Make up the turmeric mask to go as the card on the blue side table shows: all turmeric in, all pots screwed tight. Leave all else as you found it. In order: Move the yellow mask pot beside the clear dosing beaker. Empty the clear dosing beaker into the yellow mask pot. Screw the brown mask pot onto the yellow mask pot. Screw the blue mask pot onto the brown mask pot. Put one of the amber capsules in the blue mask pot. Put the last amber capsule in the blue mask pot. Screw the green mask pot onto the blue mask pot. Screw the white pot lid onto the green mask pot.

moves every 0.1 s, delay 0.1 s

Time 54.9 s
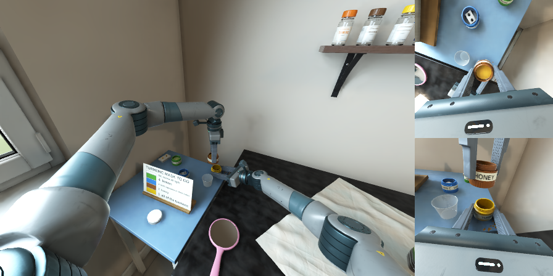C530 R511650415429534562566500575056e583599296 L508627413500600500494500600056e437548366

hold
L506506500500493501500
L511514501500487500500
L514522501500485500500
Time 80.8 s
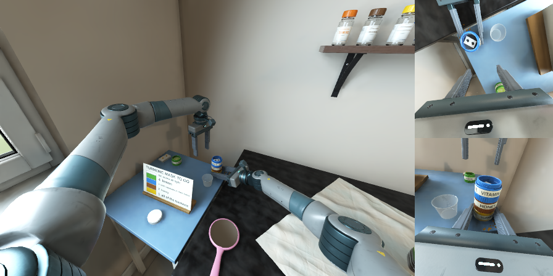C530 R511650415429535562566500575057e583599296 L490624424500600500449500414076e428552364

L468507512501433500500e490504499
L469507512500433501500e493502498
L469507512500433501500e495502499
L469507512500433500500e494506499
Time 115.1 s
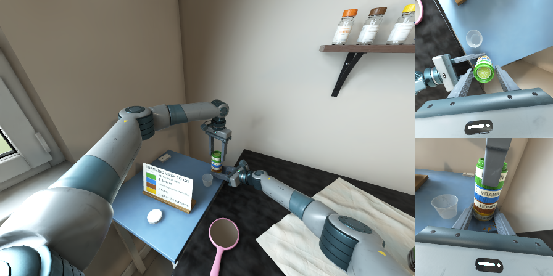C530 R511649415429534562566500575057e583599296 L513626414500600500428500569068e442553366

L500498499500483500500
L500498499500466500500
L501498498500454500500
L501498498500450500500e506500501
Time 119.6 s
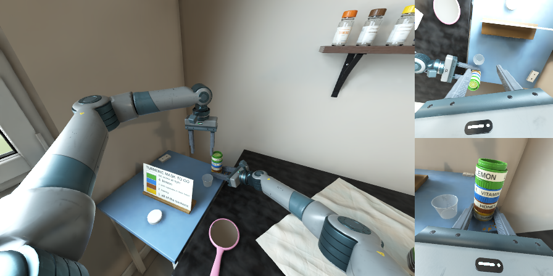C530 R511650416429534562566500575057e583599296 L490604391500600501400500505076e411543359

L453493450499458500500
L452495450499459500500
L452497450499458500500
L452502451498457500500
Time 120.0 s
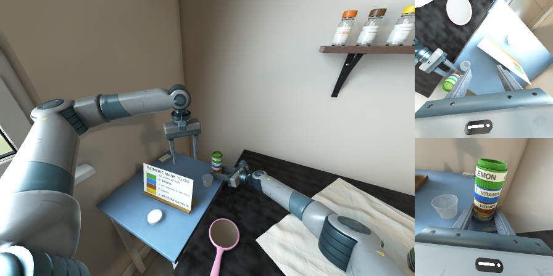C530 R511650416429534562566500575057e583599296 L475602376501600501408501461076e396543352

L453508451498455500500e454508466
L456518453498451501500
L459528456499448501500
L465540462499446500500
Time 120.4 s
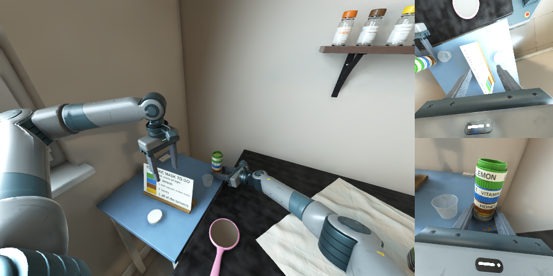C530 R511650416429534562566500575057e583599296 L457607358500600501450501413076e375548337

L470549468499446500500
L477556476499448500500
L484560482499451500500
L490557488499457500500
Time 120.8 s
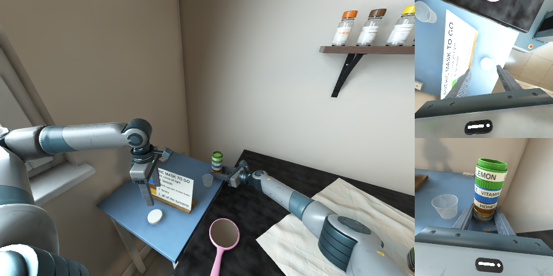C530 R512650416429534562566500575057e583599296 L449624350500600500506500400076e367554329

L494550492500465500500
L497534495500477500500
hold
L500504498500496500500
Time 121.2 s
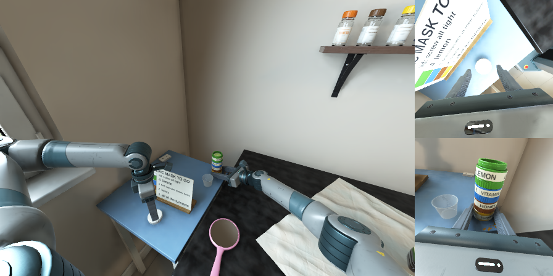C530 R512650416429534562566500575057e583599296 L446641347500600500545500410076e365559326

hold
hold
L500510500
L499522500
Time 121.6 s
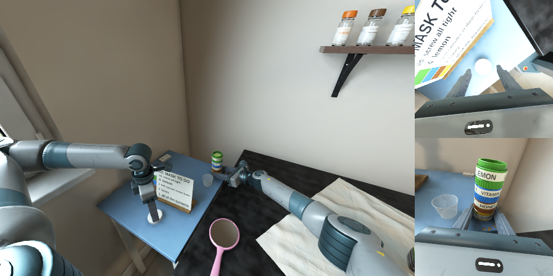C530 R512650416429534562566500575057e583599296 L446641347500600500545500411076e365559326

L499529500
L500527500
L500518499
hold
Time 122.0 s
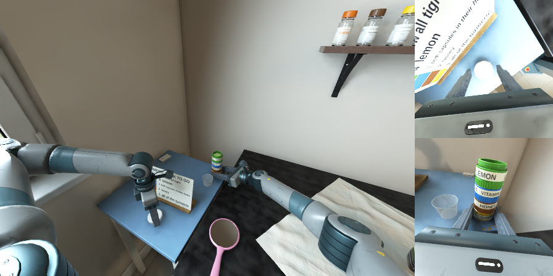C530 R512650416429534562566500575057e583599296 L446651348500600499545499411076e366561328

hold
hold
L501499499500500500460
L501499499500500500460
L500499499500500500460
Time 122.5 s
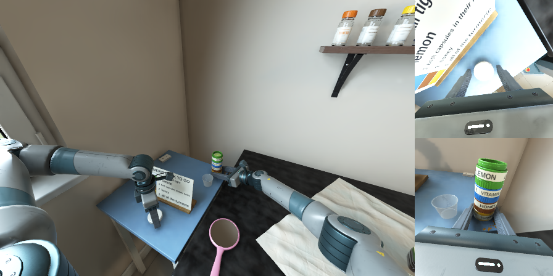C530 R512650416429534562566500575057e583599296 L446652348500600500545500411059e367561328

L500499499501500500490
L500499499501500500490
L500499499500500500490
L500497499
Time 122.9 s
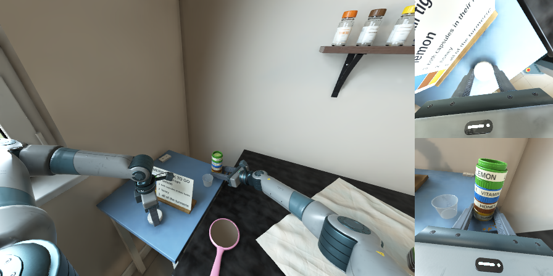C530 R512650416429534562566500575057e583599296 L446652348500600500545500411057e367561328

L501486499
L502473500501498500500
L505459502500491500500
Re495501501 L509450504500482500500e503487504
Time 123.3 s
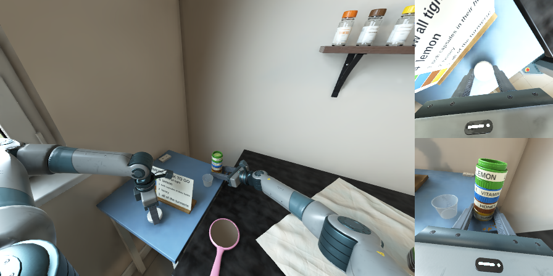C530 R512650416429534562566500575057e583599296 L446647348500600500547500412057e366560327

L513444507500472500500
L517441509500464501500
L519441511500460501500
L523442513499458500500
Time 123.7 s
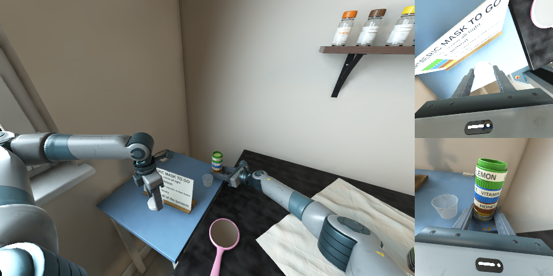C530 R512650416429534562566500575057e583600296 L451627351500600500575500434057e369555331

L528446517500455500500
L533451521500453500500e534476530
L539460526500452500500e541476533
L544469531500452500500e544476533
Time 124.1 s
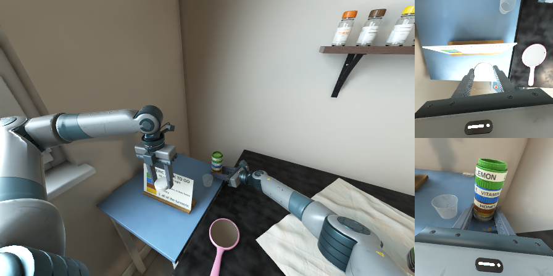C530 R512650416429534562566500575057e583599296 L461609358500600500599500483057e380547341

L548481534500453500500e548481533
L549489536501455500500e550484531
L549496538501457500500e550488528
L547499541501458499500e550491525
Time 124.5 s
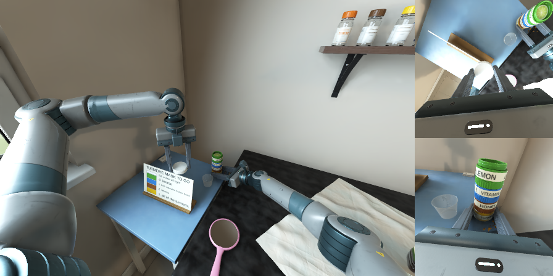C530 R511650416429534562566500575057e583600296 L477602370499600499592501539057e398540352

L545502544501458499500e549494522
L542503547502458500500e549496520
L538504549502457500500e549498518
L536505551502457500500e550499516
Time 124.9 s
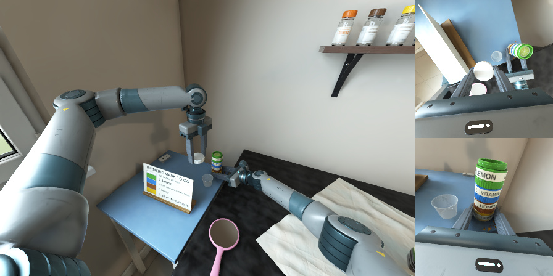C530 R511650416429534562566500575057e583599296 L491602384500600498565501576057e411538358

L533506553502458500500e550502514
L529507553502460500500e550504512
L524506548502464500500e545504509
L518506540502471500500
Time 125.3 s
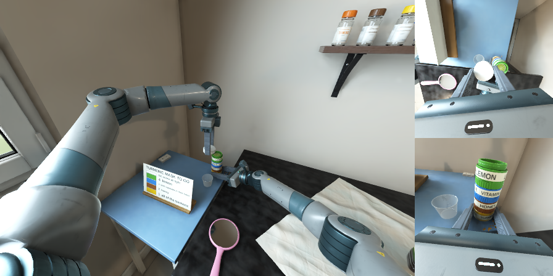C530 R511650415429534562566500575057e583599296 L505605404499600499513501599057e433538364

L511503525502482499500
hold
hold
L499500499500499500500
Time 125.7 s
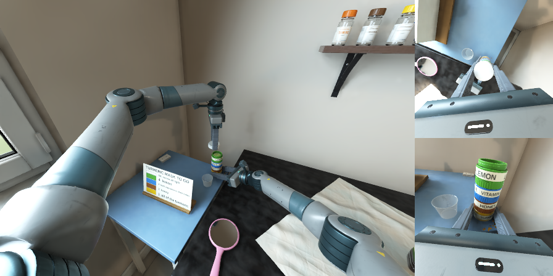C530 R511650415429534562566500575057e583599296 L509606413500600500492500600057e438539364

hold
hold
L506506500500495500500
L511514500500490500500
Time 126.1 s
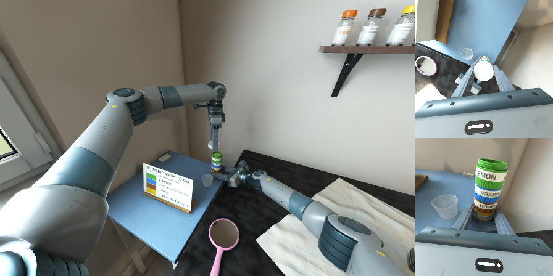C530 R511650415429534562566500575057e583599296 L509606413500600500491500600057e438539364

L513522501500488500500
L511524500501490500500
L507522500501494500500
L503519499
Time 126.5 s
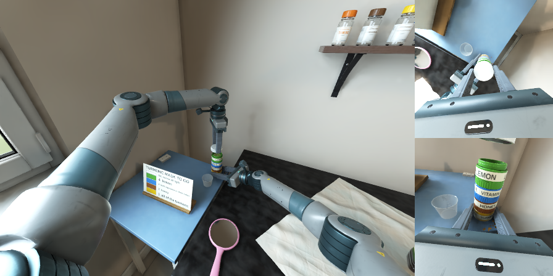C530 R511650415429534562566500575057e583599296 L513614414500600500478500597057e442543365

L501514499
L500511498
L500507498
hold
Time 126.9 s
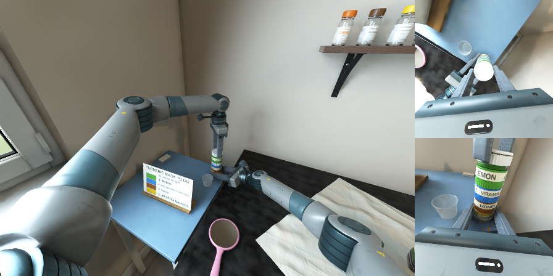C530 R511650415429534562566500575057e583599296 L513619414500600500477500597057e442545366

hold
L500501499500523500500e505502501
L500501499500545500500
L500502499500561500500
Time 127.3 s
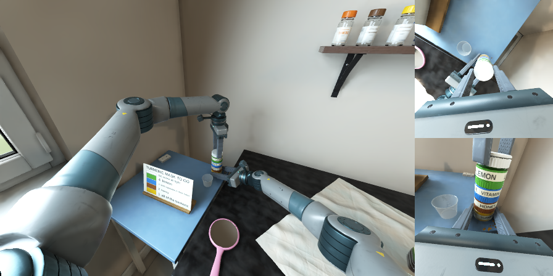C530 R511650416429534562566500575057e583599296 L513620414500600500490500600057e442546366

L500502499500566500500e504504501
L500502499500567500500
L500502499500567500500
L500502499500567500500
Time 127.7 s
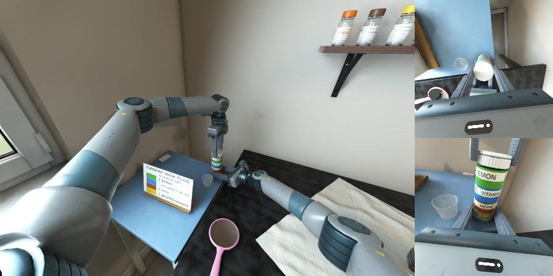C530 R511650416429534562566500575057e582599296 L513620414501600500564500577057e442547366

L500502499500567500500e504506501
L500502498500567500500
L500502499501567500500
L500502499501567500500
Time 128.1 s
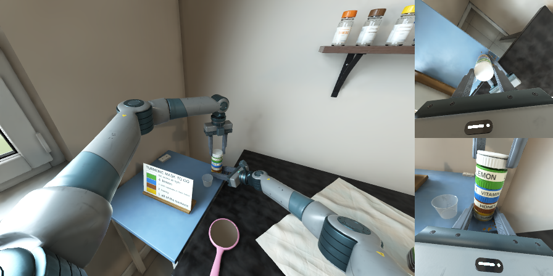C530 R511650416429534562566500575057e583599296 L513620414501600500599499516057e442548366

L500502499500567500500e505504501
L500502499500567501500
L500502499501567500500
L500502499501566500500
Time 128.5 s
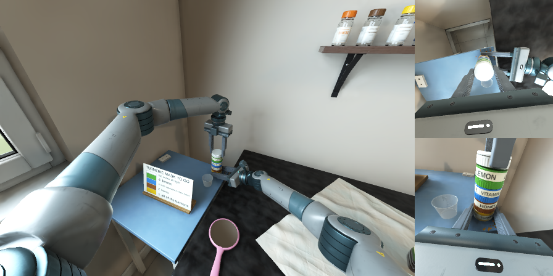C530 R511650416429534562566500575057e582600296 L513620414500600500572500431057e442549366

L500502499500566500500e503503500
L500502499500567500500
L501502499501567500500
L500502499501567500500
